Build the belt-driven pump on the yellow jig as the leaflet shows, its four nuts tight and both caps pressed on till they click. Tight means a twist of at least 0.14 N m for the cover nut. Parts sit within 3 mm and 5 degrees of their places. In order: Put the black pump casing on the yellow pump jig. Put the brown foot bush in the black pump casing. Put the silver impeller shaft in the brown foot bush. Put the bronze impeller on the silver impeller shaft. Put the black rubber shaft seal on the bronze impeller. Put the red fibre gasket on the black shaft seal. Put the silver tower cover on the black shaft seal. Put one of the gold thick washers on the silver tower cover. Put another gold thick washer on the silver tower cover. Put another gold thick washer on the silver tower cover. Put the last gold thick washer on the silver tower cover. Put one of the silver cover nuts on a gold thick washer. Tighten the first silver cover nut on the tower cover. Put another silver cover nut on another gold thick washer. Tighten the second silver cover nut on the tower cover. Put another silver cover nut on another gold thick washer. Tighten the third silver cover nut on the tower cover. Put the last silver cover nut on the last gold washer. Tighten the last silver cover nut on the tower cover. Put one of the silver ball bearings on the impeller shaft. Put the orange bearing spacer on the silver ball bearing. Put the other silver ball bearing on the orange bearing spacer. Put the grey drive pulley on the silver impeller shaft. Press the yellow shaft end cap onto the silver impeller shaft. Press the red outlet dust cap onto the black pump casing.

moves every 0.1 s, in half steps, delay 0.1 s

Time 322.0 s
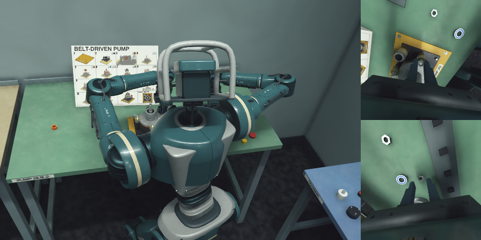C543 R551762546500600500491500600030e620694520 L495748523500600500523500403016e435684478

L500500502500610500500
L500500502500610500500
L500500502500610500500
L500500502500608500500
L500500502500608500500
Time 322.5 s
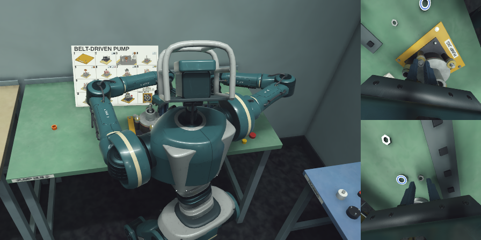C543 R551762546500600500491500600030e620694520 L495748523500600500429500429016e435686478

L500500502500608500500
L500500502500608500500
L500500502500610500500
L500500502500606500500
L500500502500574500500
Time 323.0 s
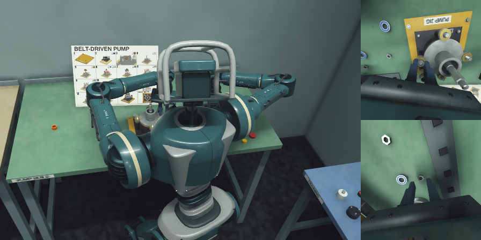C543 R551762546500600500491500600030e620694520 L495748523500600500402500521016e434688478

L500500502500532500500
hold
hold
L500500502502498500511
hold
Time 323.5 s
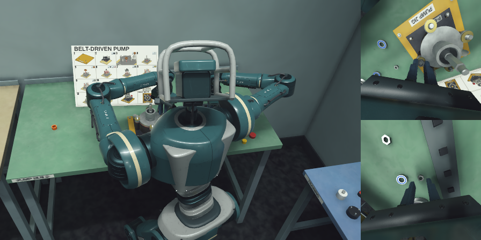C543 R551762546500600500491500600030e620694520 L495748523500600500415500552016e434689478

hold
hold
L500500498500498500500
L500500498500464500500
L500500500500420498500
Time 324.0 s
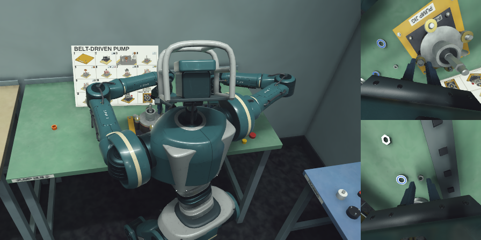C543 R551762546500600500491500600030e620694520 L495748523500600500414500551027e434689478

L500500500500396498500e502488500
L500500500498392500500
L500500500498392500500
L500500500500392500500
L500500500500390500500
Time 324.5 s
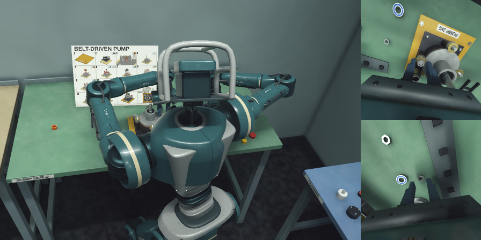C543 R551762546500600500491500600030e620694520 L495748523500600500406500467027e434687478

L500500500500390500500
L500500500500392500500
L500500500500392500500
L500500500500390500500
L500500500500390500500
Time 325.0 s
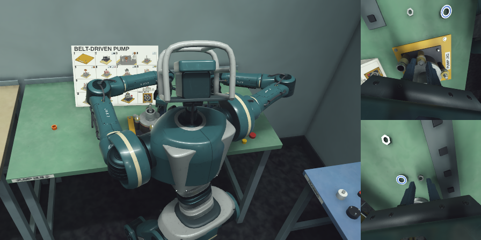C543 R551762546500600500491500600030e620694520 L495748523500600500488500401027e435685478

L500500500500392500500
L500500500500392500500
L500500500500390500500
L500500500502392500500
L500500500500392500500e504482499
